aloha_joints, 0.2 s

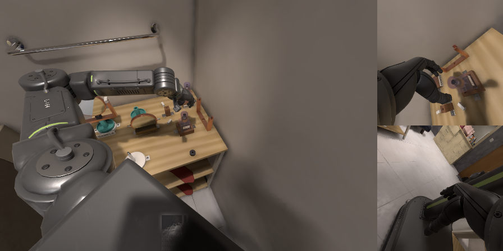R joints -35 42 -33 96 -126 68 36, -6 -240 553, -3 13 -99, -93 35 7, 81, tips 13 -10 103, 18 89 104, 3 90 105, -11 90 102, -24 88 86. L joints 72 80 -79 128 55 -64 30, 459 316 939, 2 26 -97, -94 34 7, 55, tips 12 -5 104, 20 -73 105, 5 -73 104, -8 -33 52, -18 -33 47. Torso joints 699. Base. Head 35 51. Camera 113 44 1362, 51 36 -78, 57 -82 0
[1.260, 1.398, -1.376, 2.226, 0.959, -1.117, 0.518, 0.68, 0.012, -0.005, 0.104, 0.020, -0.073, 0.105, 0.005, -0.073, 0.104, -0.008, -0.033, 0.052, -0.018, -0.033, 0.047, -0.615, 0.731, -0.570, 1.675, -2.191, 1.188, 0.625, 1.00, 0.013, -0.010, 0.103, 0.018, 0.089, 0.104, 0.003, 0.090, 0.105, -0.011, 0.090, 0.102, -0.024, 0.088, 0.086, 0.699, 0.000, 0.000, 0.000, 0.611, 0.898]

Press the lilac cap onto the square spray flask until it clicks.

[1.299, 1.477, -1.329, 2.375, 1.020, -1.201, 0.554, 0.68, 0.012, -0.005, 0.104, 0.020, -0.073, 0.105, 0.005, -0.073, 0.105, -0.009, -0.034, 0.054, -0.018, -0.032, 0.048, -0.614, 0.731, -0.570, 1.675, -2.191, 1.188, 0.625, 1.00, 0.013, -0.010, 0.103, 0.018, 0.089, 0.104, 0.003, 0.090, 0.105, -0.011, 0.090, 0.102, -0.024, 0.088, 0.086, 0.699, 0.000, 0.000, 0.000, 0.609, 0.898]
